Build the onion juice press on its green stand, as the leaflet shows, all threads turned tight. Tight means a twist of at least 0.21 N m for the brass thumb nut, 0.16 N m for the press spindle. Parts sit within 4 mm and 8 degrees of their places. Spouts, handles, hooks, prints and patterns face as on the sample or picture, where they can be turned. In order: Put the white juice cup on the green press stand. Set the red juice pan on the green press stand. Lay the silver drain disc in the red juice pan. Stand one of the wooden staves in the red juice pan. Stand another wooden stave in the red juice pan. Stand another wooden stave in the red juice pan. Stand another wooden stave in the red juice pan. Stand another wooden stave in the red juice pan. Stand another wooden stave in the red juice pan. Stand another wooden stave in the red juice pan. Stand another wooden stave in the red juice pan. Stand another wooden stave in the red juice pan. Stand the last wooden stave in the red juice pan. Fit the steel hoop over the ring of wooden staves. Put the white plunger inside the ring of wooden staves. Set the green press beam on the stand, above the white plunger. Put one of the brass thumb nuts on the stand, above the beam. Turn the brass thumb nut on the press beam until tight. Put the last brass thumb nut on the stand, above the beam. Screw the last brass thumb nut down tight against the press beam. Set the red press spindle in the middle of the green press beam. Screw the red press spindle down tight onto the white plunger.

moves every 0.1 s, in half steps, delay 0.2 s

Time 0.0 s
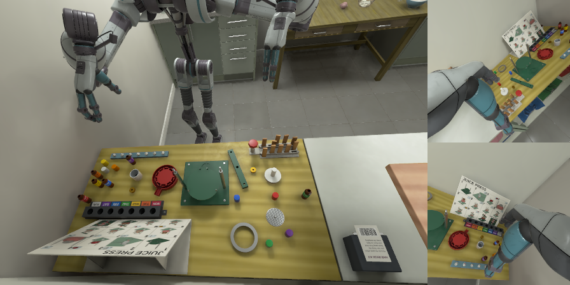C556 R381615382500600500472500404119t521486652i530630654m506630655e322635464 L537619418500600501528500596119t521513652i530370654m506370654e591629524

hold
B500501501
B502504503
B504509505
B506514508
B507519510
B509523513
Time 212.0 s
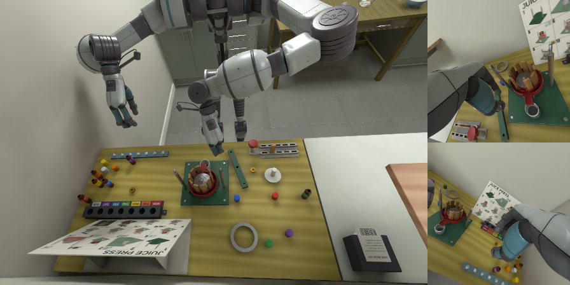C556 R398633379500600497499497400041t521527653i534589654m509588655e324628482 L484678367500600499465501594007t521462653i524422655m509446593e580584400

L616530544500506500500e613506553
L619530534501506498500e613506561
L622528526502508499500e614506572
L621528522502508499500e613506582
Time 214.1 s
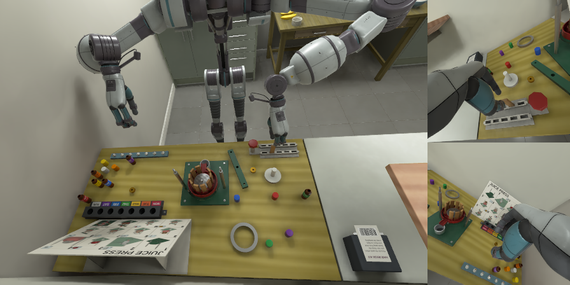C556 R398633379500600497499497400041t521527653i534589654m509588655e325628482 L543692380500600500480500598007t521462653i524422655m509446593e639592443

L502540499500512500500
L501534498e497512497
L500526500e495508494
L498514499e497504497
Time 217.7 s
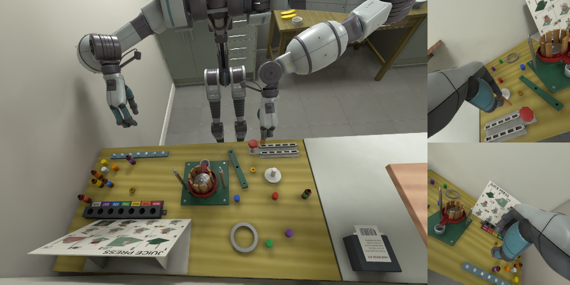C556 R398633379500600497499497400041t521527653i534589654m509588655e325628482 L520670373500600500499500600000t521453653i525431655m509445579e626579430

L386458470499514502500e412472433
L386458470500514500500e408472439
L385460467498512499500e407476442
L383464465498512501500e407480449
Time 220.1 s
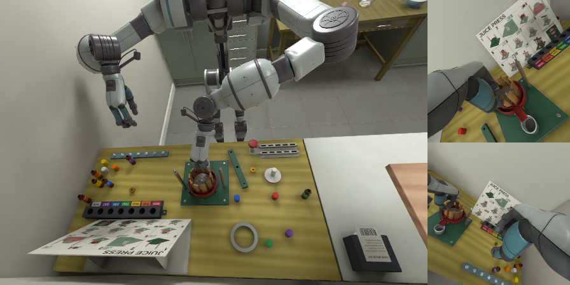C556 R398633379500600497499497400041t521527653i534589654m509588655e325628482 L463679347499600496520504598000t521453653i525431655m509445579e576585398

L499506502500502500500
L499510502
L500510500
L500512500
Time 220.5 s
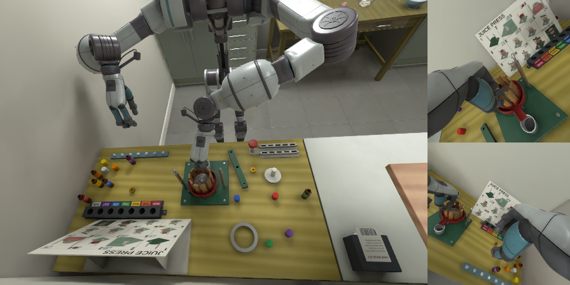C556 R398633379500600497499497400041t521527653i534589654m509588655e324628482 L463681348499600496521504598000t521453653i525431655m509445579e576586398

L500512500
L500512500
L500510500
L500510500e494500498
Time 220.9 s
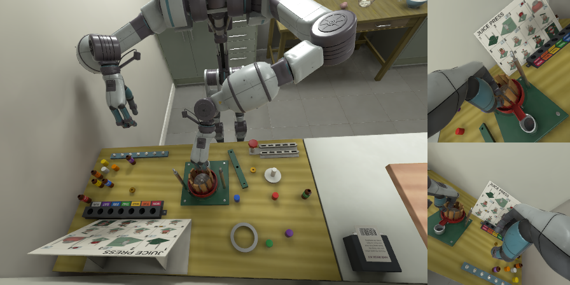C556 R398633379500600497499497400041t521527653i534589654m509588655e324628482 L463683348499600496521504598000t521453653i525431655m509445579e576588398

L500510500
hold
L500504500
L500494500
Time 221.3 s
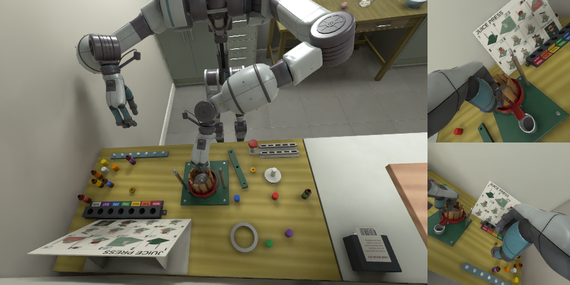C556 R398633380500600497499497400041t521527653i534589654m509588655e325628482 L463685348499600496521504598000t521453653i525431655m509445579e575588398

L500490500
hold
hold
hold
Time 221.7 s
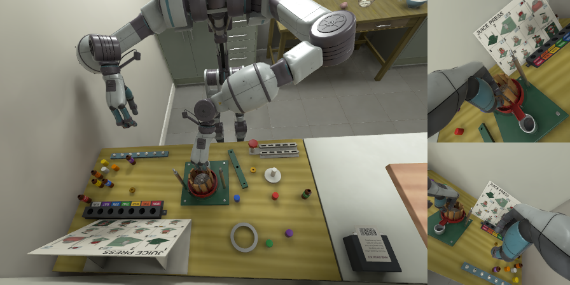C556 R398633379500600497499497400041t521527653i534589654m509588655e324628482 L463683348499600496521504598000t521453653i525431655m509445579e575587398

hold
L500496500
hold
L501502498
L500508500
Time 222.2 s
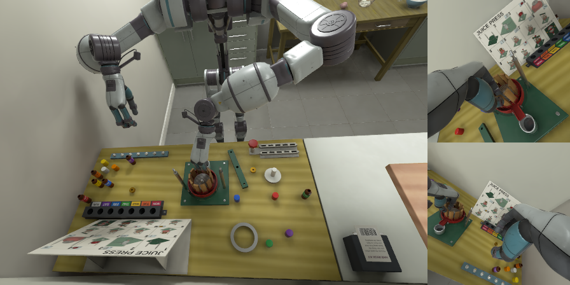C556 R398633379500600497499497400041t521527653i534589654m509588655e324628482 L463683348499600496521504598000t521453653i525431655m509445579e575587398

L500508500
Lt502489497i502513495
hold
hold
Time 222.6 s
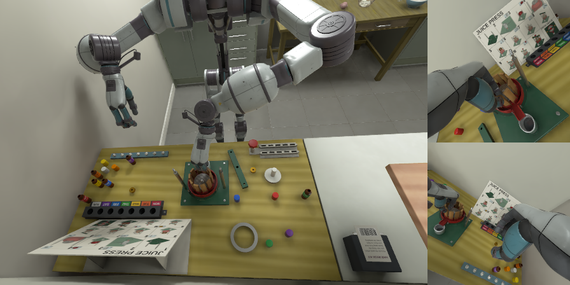C556 R398633379500600497499497400041t521527653i534589654m509588655e324628482 L463684347499600496521504598000t521453653i524431655m509445579e575588398

Lt501493498i501508498
Lt500499500i500501500
Lt500501500i500499500
hold
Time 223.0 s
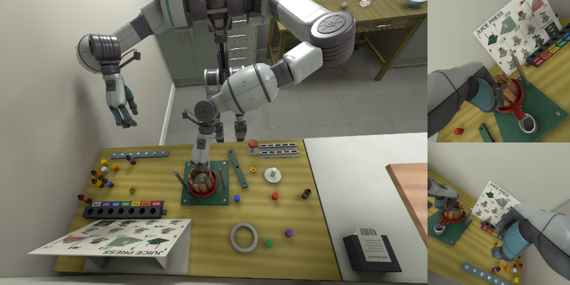C556 R398633379500600497499497400041t521527653i534589654m509588655e324628482 L463684347499600496521504598000t521454653i524430655m509445579e575588398

Lt500501499i500499499
hold
Lt500504500i499496500
hold
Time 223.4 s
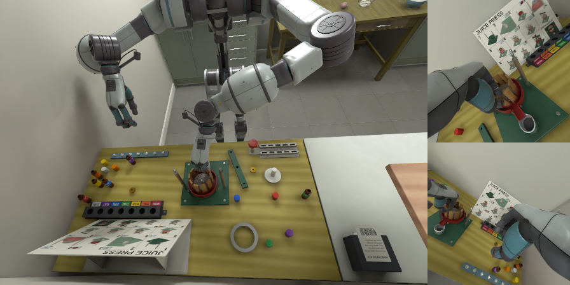C556 R398633379500600497499497400041t521527653i534589654m509588655e324628482 L463684347499600496521504598000t521456652i524428654m509445579e575588398

Lt500502500m500500502
Li500499500m500501506
Lt501501500i500499500m500501505
Lm500501508
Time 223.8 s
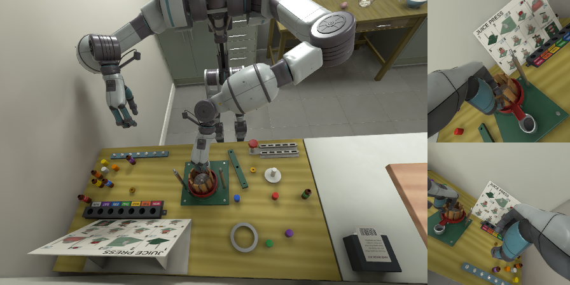C556 R398633379500600497499497400041t521527653i534589654m509588655e324628482 L463684347499600496521504598003t521459653i524425655m509445581e575588398

Lm500499505
Lm500499505
L500488500m500500503
L500468500m500500503
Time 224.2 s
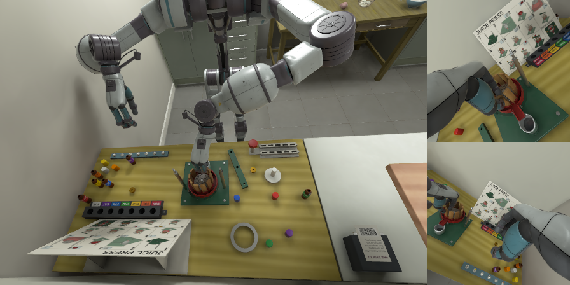C556 R398633379500600497499497400041t521527653i534589654m509588655e324628482 L463684347499600496521504598004t522459653i524424655m509445589e575588398

L500456500e503470503
L499460502m500500502e501470502
L499474502
hold
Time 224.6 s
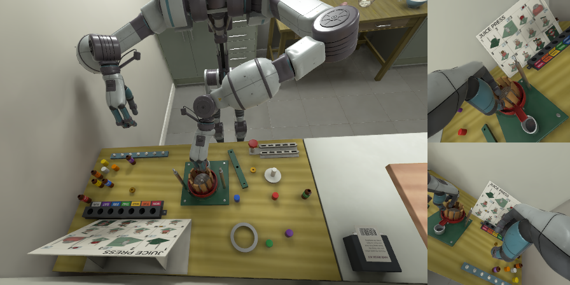C556 R398633379500600497499497400041t521527653i534589654m509588655e324628482 L463676348499600496521504598004t522459653i524424655m509445592e576583398

L501498498
hold
hold
Lt499502501i500496501m499500502
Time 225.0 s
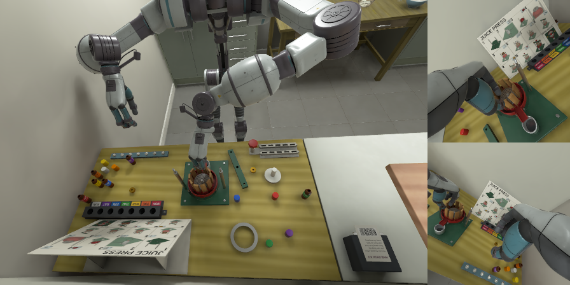C556 R398633379500600497499497400041t521527653i534589654m509588655e324628482 L463675347499600496521504598004t522459653i524424655m509446593e576582398

Lt499515503i501482503m499498516
Lt499532503i504465503m498484541
Lt501541500i507459499m499447555
Lt501538496i507467495m501436540
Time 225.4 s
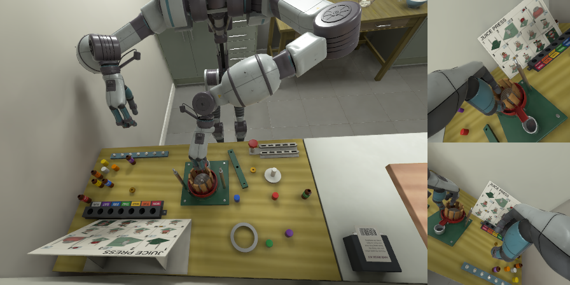C556 R398633379500600497499497400041t521527653i534589654m509588655e324628482 L463675348499600496521504598031t521475656i525404658m508443614e576582399

Lt501524496i506481496m502445517
Lm502472502
Lt500504499m501488500
Li501501501m501499500
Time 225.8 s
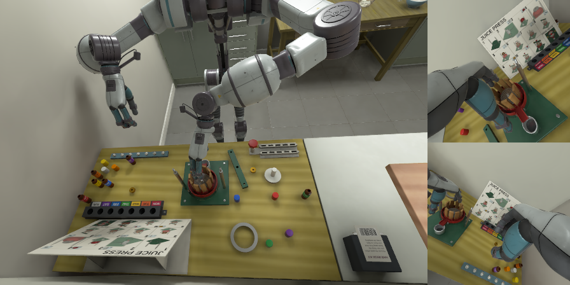C556 R398633379500600497499497400041t521527653i534589654m509588655e324628482 L463675347499600496521504598119t522513652i533371654m509374655e576582399

L500486500t500497501i500507501m500505500
L499466498t500493502i500510501m500509500
L501450482t500490501i500510500m500510500
L503448461501502498500t500489501m500511500e499468504
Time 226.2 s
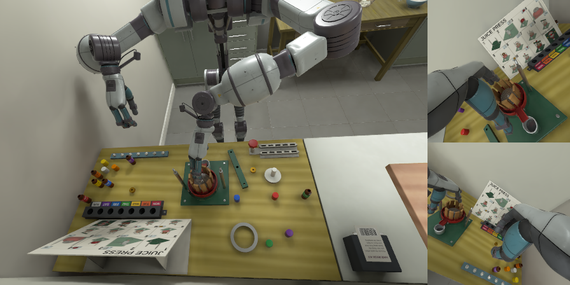C556 R398633379500600497499497400041t521527653i534589654m509588655e324628482 L463672347499600496520504598113t522511653i533378656m509376655e577581399

L505468443t499490500i500506499m500511500e493480502
L504496430500504500500t499490500i500507500m500511500e489500497
L504522424502504501500t500491500i500509500m500511500e485518493
L507532423500504500500t500491500i500510500m500511500e482526490
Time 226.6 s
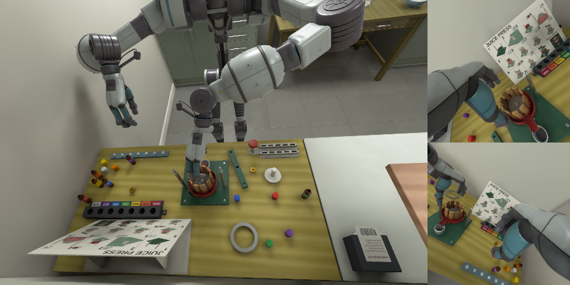C556 R398633380500600497499497400041t521527653i534589654m509588655e325628482 L464665336500600496522504597087t521497654i533388655m509391655e576577399

L509530423500504500500t500491500i500510500m500510500e481526492
L510534426500504500500t500492500i500510500m500510500e481530492
L512532426499504502500t500492500i500510500m500511500e481530492
L518534428499504502500t500491500i500511500m500511500e483530493
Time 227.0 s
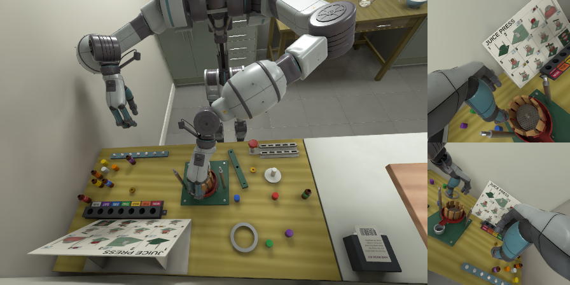C556 R398633379500600497499497400041t521527653i534589654m509588655e325628482 L465672320500600498525502597063t521486654i533401655m509404655e571583397

L524534428498504499500t500491500i500511500m500511500
L528532429498504499500t500490500m500505500
L533532433500504500500t500490500i500506500m500504500
L539530432500504500500t500499499i500502499e486530498
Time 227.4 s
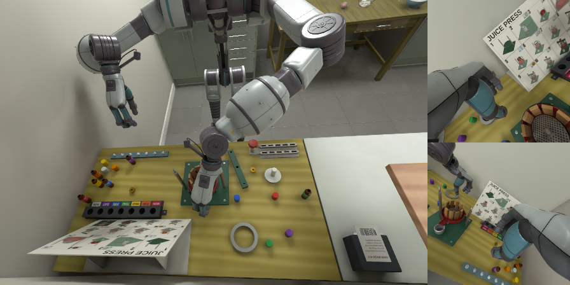C556 R398633379500600497499497400041t521527653i534589654m509588655e324628482 L469679305500600499528501596039t521475654i533414655m509417655e567589396

L543528436t500496499i500505499m500504499e488528498
L546526439498504499500i500502500m500500499e490530499
L549530442500504500500t500495500m500499500e492536500
L553524441500504500500t500499500m500499500e490536499
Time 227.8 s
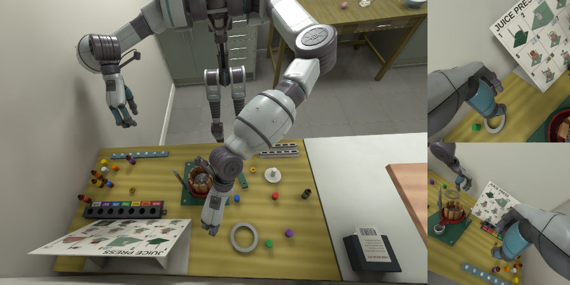C556 R398633379500600497499497400041t521527653i534589654m509588655e325628482 L478685291500600499531500595029t521469653i533419654m509420654e564596395

L555524443t500494499i500503499m500503499e487538500
L555524443498504499500t500499500i500501500m500500501e481540501
L551532449t500498500i500501500m500501500e471546500
L546542453500504500500t500501501i500499501m500498501e460552500
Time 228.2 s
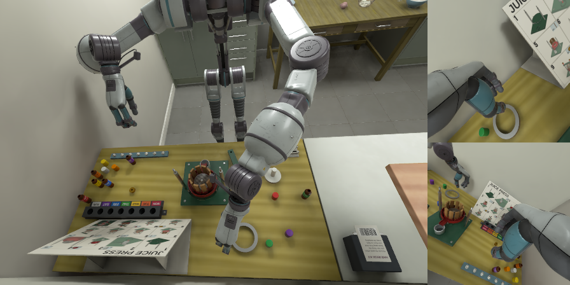C556 R398633379500600497499497400041t521527653i534589654m509588655e324628482 L491691277500600500535500594025t521465653i533420654m509420654e561604395

L531556466i500499500m500499500
L516566482
L504562495
L501546498
